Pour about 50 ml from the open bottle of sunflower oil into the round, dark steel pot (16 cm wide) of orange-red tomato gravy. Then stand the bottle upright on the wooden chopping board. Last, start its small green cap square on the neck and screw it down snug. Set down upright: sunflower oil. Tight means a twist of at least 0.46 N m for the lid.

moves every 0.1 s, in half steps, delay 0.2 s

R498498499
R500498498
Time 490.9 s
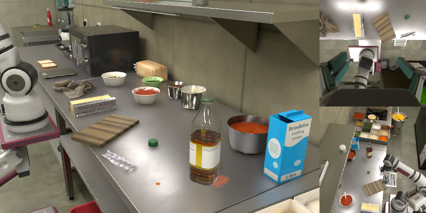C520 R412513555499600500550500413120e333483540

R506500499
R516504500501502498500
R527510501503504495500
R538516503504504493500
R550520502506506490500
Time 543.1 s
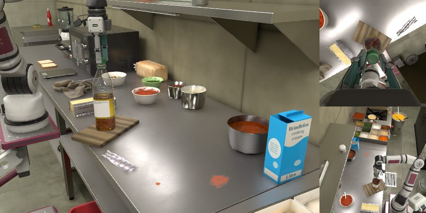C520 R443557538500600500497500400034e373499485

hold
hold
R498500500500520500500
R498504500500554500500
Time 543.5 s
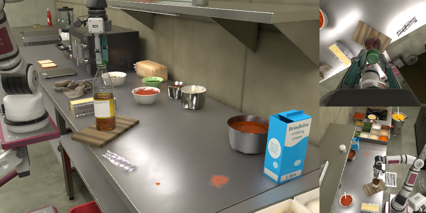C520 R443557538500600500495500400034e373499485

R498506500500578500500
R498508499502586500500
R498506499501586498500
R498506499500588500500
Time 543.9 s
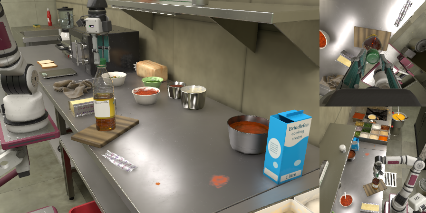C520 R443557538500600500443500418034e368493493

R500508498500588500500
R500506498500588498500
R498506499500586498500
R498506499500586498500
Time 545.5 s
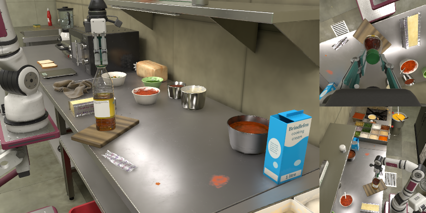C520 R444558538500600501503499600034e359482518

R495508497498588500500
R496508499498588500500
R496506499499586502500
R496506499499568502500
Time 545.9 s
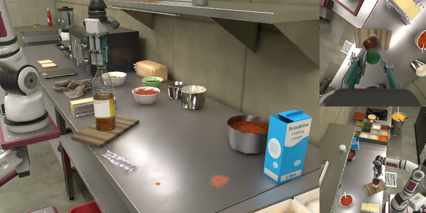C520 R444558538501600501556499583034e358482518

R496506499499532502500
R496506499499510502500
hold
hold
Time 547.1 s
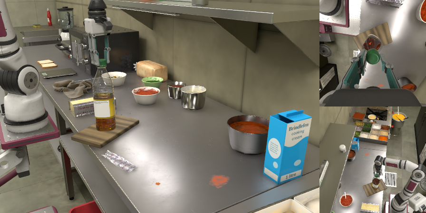C520 R444558538501600501579499562034e359482518

hold
R496534499498546500500e506502492
R496532499499594502500e504502493
R496532499500610502500e504500501
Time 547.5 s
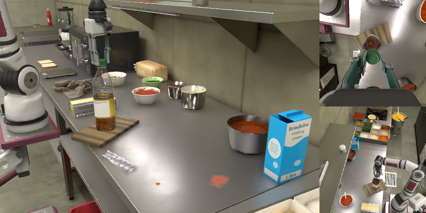C520 R444558538501600500586499551035e359483517

R496532499500606502500e503498505
R496530499498568500500e501498506
R496526499498528500500
hold
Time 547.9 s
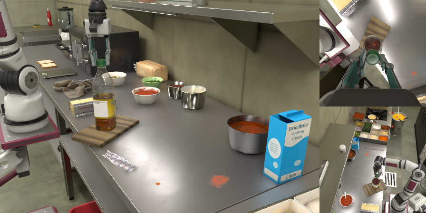C520 R444559538501600500599499485035e359483517

hold
hold
R496528499
R496532499
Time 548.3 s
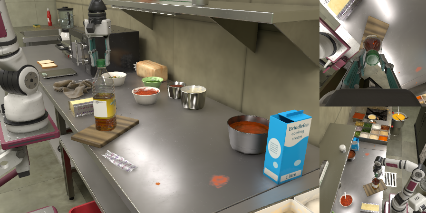C520 R444559538501600500599499484034e359483517

R496534499
hold
hold
R495532497500540502500e503498505
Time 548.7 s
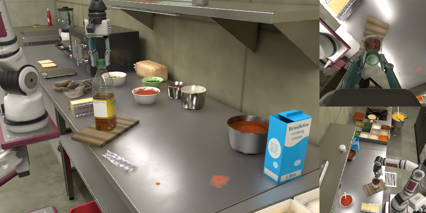C520 R444559538501600500599499483034e359483517

R495532497500578502500e503498505
R493526498500596502500e503498505
R494522500500590502500e503498505
R496522499500558502500e503500505
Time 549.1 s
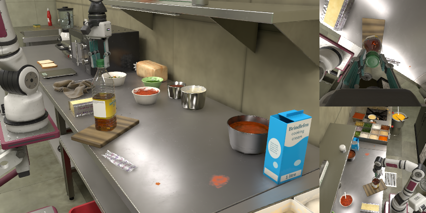C520 R443561538501600500582499443034e359483517

R496522499500524502500e505500505
Re505498505
hold
R496520499
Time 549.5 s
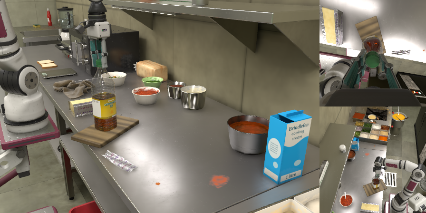C520 R443561538501600500566499425034e359483517

R496512499
R496504499500504502526e503504489
R496502499
hold
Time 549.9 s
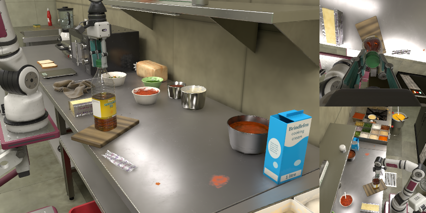C520 R443561538501600500565500424043e359483516

hold
hold
hold
R500482500e502504485
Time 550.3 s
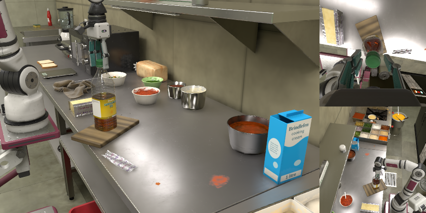C520 R443561538500600500564500423060e360483515

R500464500e503510470
R498444499
R498428499
R498418499
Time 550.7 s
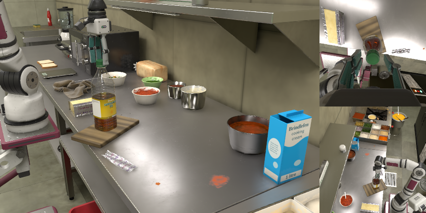C520 R443555538500600500564500423060e360485511

R498422500e505502495
R498438500e511504485
R498458500e512504489
R498478500
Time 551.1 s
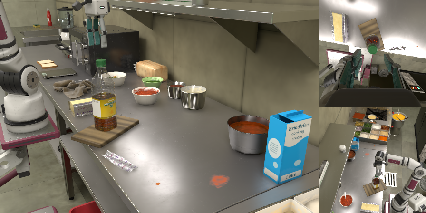C520 R443539538501600500564500423060e360485509

hold
hold
hold
hold
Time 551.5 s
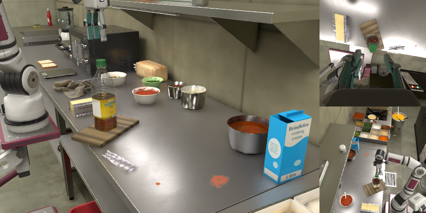C520 R443536538500600500564500423060e361486508

hold
hold
hold
hold
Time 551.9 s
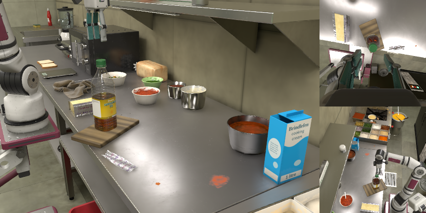C520 R443536538500600500564500423060e361486508

hold
hold
hold
hold
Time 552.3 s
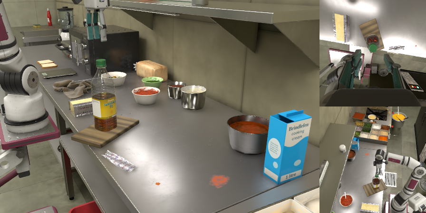C520 R443537538500600500564500423060e361486508

hold
hold
hold
hold
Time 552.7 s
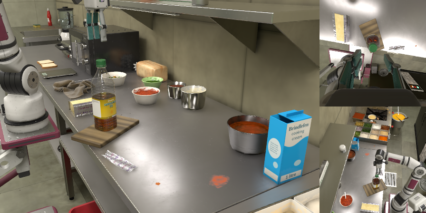C520 R443537538500600500564500423060e361486508

done
